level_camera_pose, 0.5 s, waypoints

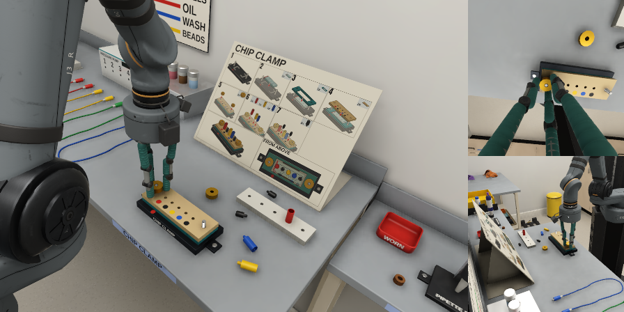R -124 452 514, 0 100 0, 98 0 18, 28. Base. Camera 502, 6 57 82, 100 -10 0
R469613379500600500598500518028 B500500500

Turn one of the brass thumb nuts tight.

R469613378500600500599500483018
